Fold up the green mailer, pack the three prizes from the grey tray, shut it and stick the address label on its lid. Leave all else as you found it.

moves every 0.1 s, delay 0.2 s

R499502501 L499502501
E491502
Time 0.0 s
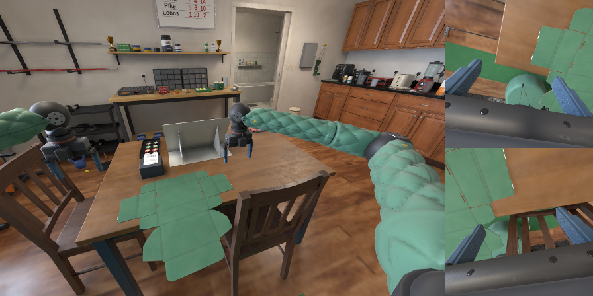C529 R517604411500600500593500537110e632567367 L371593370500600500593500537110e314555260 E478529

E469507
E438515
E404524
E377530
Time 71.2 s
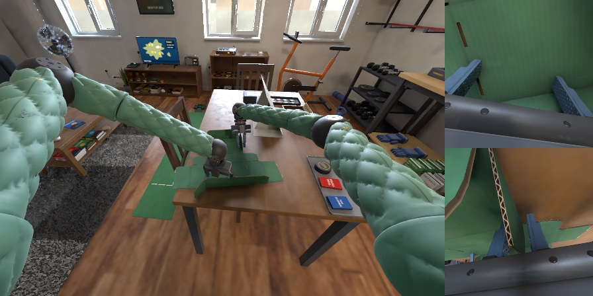C541 R527656433505581442600500509015e591579361 L496658378505598517595500469110e388536355 E500540

hold
R501498498
R501493497503500500500
R501486496505500500500
R501480494506500501500
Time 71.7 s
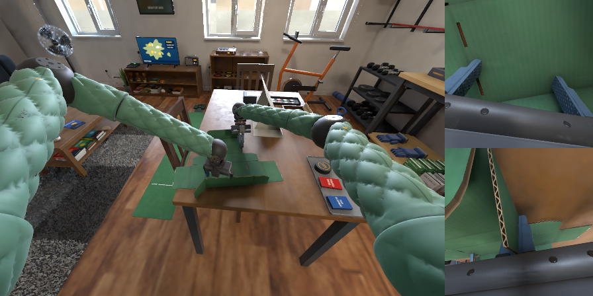C541 R527656433505581442600500509002e591578361 L496658378505598517595500469110e388535355 E500540

R500477492506500501500
R500475489507500501500
R500474486507499501500
R500474482507499501500
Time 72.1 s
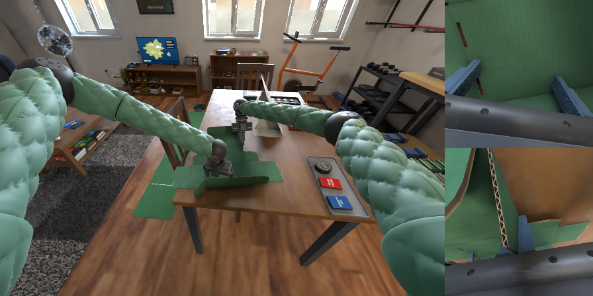C541 R528650432504587451600500508002e600573359 L496658377505599516595500468110e388535355 E500540

R499476479508499501500
R499478475509499501500
R500481472510499501500
R500484470512499502500
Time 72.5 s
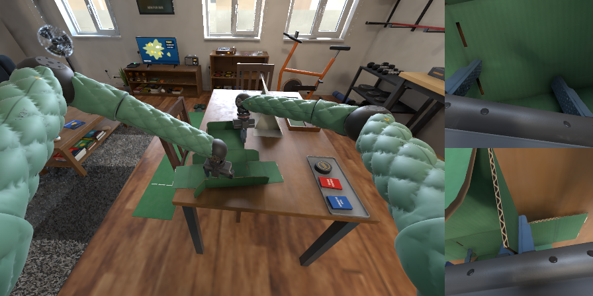C541 R528641426503594466600500508002e614567355 L496658377505599516595501468110e388535355 E500540

R500488468513499502500e527492486
R501493467512499501500
R501498467511499501500
R501503470510499501500
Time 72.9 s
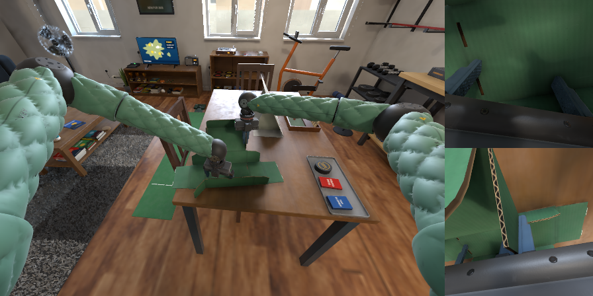C541 R529634416501599487600500508002e629561348 L496658377505599516595500468110e387535355 E500540

R501506473509499501500
R500509477507499500500
R500509482504499500500
R499507489
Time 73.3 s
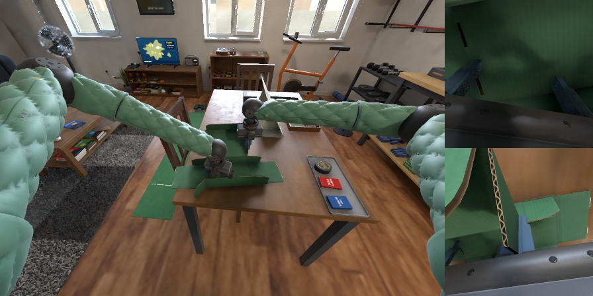C541 R530634405499600505600501508002e640560341 L496658378506599516595500468110e388536356 E500540

hold
hold
hold
L500499500
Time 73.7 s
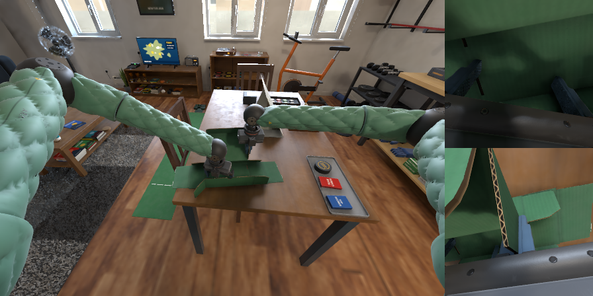C541 R530636400499600509600501508002e642561339 L496658378505599516595500468110e387536356 E500540

L498492500500500499491
L492484500500506497500e486493493
R499502498 L485479499499513496483e477490488
L482478498498517495500e471492485
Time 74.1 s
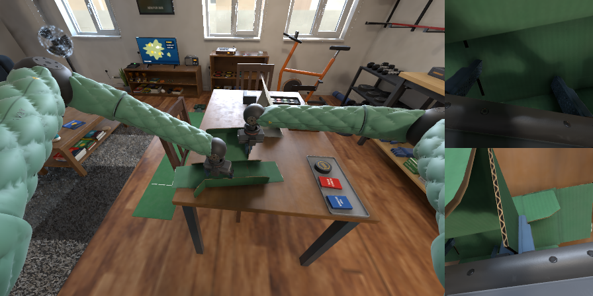C541 R530636400499600508600501508002e642561338 L495656378506599515594499467101e387535355 E500540

L482480497497518494490e471495484
L481479498497518494500e468498482
L481480499497518495493e471501483
L483484500498517495500e474504485
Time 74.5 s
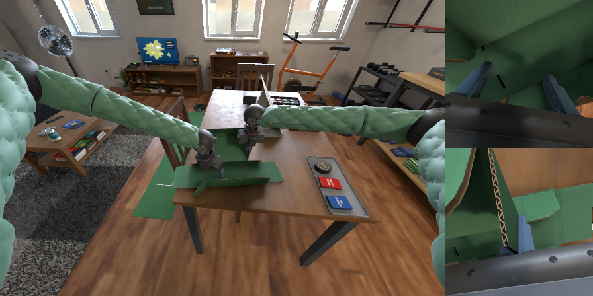C541 R530636400499600509600500508002e642561339 L489649377516598511585492448081e375530348 E500540

L484486503500517495500
L486490507503517496500
L488494509506517496495
R499502499500500500500 L490496511507517496500
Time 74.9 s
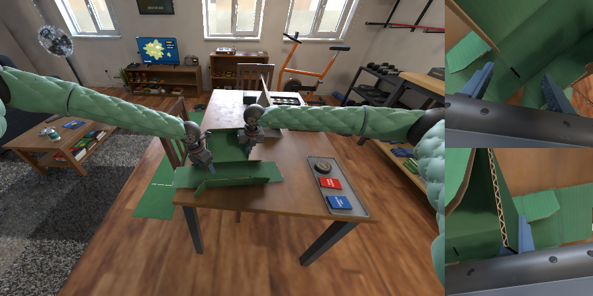C541 R531636400499600509600500508002e643561339 L481642378526597503565485425074e362530340 E500540

L489496512507516496500e488511493
L490497512507516496500e488510493
L490497512508516496495e488513493
L490497513508517496500e490514494
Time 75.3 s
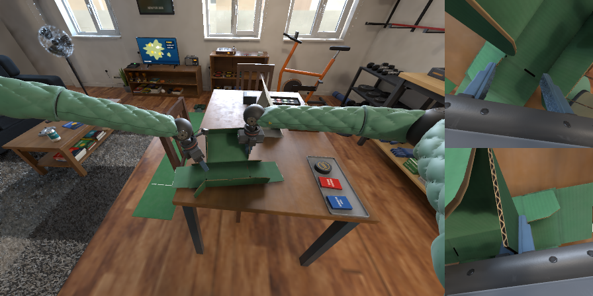C541 R531636400499600509600500508002e643561339 L477640383532594505544490411069e355533335 E500540

L490497513507517495500e490515494
L493499510507516495500e493516496
L495504510507515496500
L505519512505510498500
